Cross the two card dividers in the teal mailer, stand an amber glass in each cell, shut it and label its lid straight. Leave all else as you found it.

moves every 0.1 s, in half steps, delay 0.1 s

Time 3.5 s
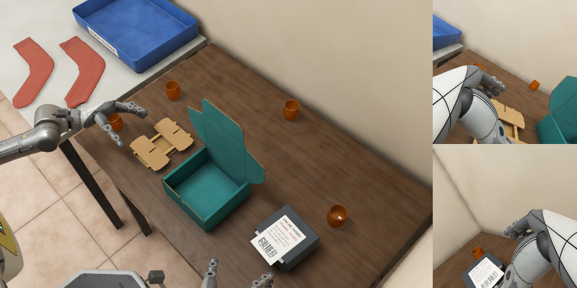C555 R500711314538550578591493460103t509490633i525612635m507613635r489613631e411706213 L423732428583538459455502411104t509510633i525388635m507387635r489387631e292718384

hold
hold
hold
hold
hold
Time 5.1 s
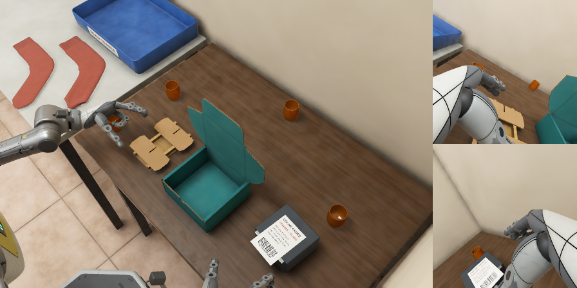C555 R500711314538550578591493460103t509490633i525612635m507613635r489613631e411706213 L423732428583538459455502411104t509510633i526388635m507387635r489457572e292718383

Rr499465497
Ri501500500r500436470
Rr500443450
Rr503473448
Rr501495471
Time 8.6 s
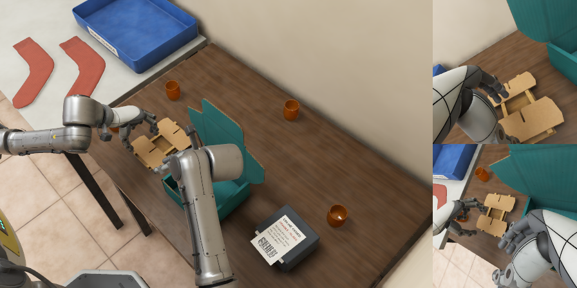C555 R453713381410543501530561574036t514525634i526577635m507577635r489543571e487697275 L430739422509599494429502430069t512491634i526406636m506407635r489456571e322718409

R494492499550482498500 L506502494509504515500
R493494496553482495500 L502500497505502508500
R495494497552482492500
R495494497552482492500
R495494497552482492500
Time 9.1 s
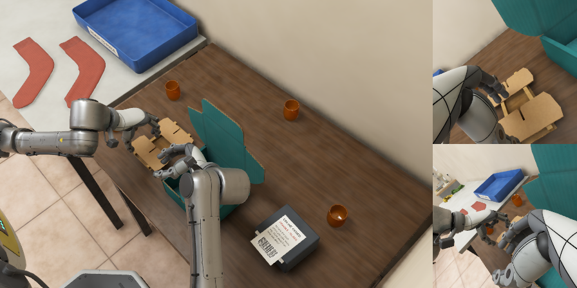C555 R452712381411545506518522596036t514525634i526577635m507577635r489543571e479704267 L430740421500600500427500432069t512491634i526406636m506407635r489456571e328718411

R496494495550484491500
R498496496550484491500
R496494495551484489500e466528510
R496494495551484489500 Le504496509
R496494495551484489500
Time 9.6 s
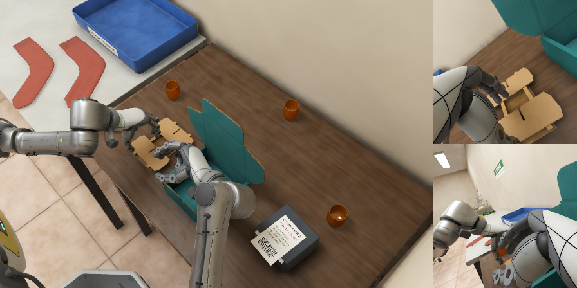C555 R452710380414548516500468595036t514525634i526577635m507577635r489543571e471710266 L430740421500600500427500432069t512491634i526406636m506407635r489456571e328718411

R498494496551484489500
R498494496551484489500
R496492495553486490500
R495488492553490490500
R495488492543494491500
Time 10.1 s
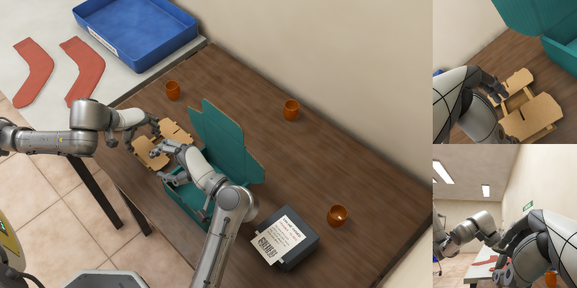C555 R452709380416546527485431571036t514525634i526577635m507577635r489543571e463716272 L430740421500600500427500432069t512491634i526406636m506407635r489456571e328717412

R496492495521496496500
hold
R498498499500500500500
hold
hold
hold
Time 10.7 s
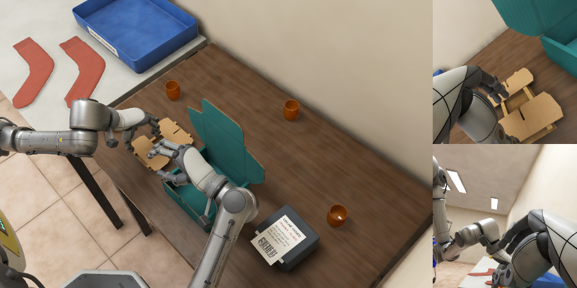C555 R451707379417544534480419556036t514525634i526577635m507577635r489543571e460718275 L430740421500600500427500432069t512491634i526406636m506407635r489456571e328717412

R497498498
L497498498
R497498498
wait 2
L499520497
L500544496500502500500
L499548497
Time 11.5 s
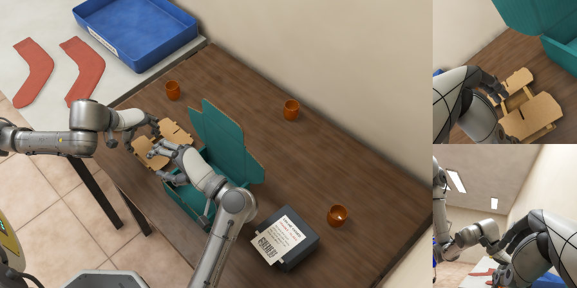C555 R451707379417544534480419556036t514525634i526577635m507577635r489543571e460718274 L430740421500600500427500432069t512491634i526406636m506407635r489456571e327718411

L499540497
L499530497
L498520499
L498510499
L498502499500500500500
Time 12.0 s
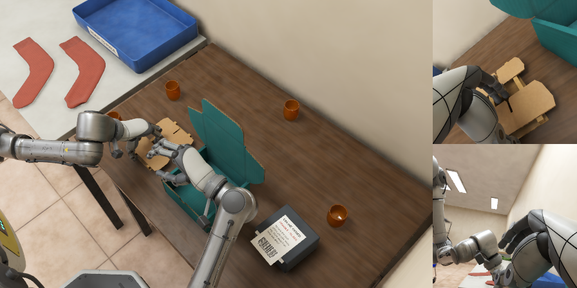C555 R451707379417544534480419556036t514525634i526577635m507577635r489543571e460718274 L430752421500600500426500432069t512491634i526406636m506407635r489456571e325719408

L498500499
hold
Lt500499500m500502500
Lt501496500i500503500m500505500
hold
Lt501496500i500504500m500505500
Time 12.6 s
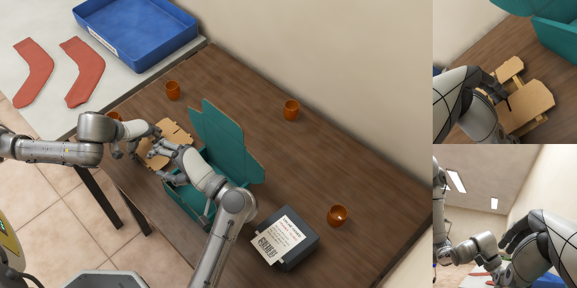C555 R451707379417544534480419556036t514525634i526577635m507577635r489543571e460718274 L430753421500600500426500432064t512489634i526408636m506410635r489456571e325719408

Lt501496500i500504500m500505500
Lt501496500i500504500m500505500
Lt500501500i500504500m501505500
Li500505500m501500500
Li500505500
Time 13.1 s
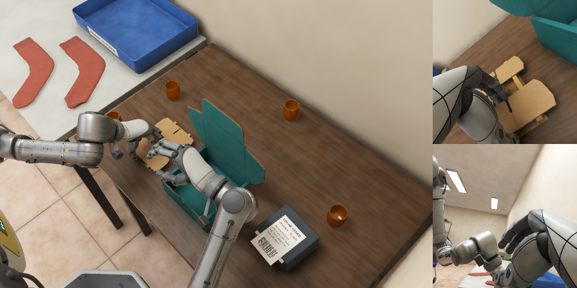C555 R451707379417544534480419556036t514525634i526577635m507577635r489543571e460718274 L430753421500600500426500432056t512487634i526414636m507416636r489456571e325719408

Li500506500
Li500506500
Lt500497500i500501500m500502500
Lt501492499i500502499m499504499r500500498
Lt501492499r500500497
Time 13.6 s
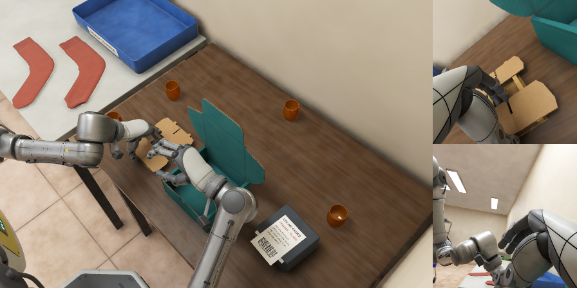C555 R451707379417544534480419556036t514525634i526577635m507577635r489543571e460718274 L430753421500600500426500432055t512488634i526419636m507416636r489456571e325719408

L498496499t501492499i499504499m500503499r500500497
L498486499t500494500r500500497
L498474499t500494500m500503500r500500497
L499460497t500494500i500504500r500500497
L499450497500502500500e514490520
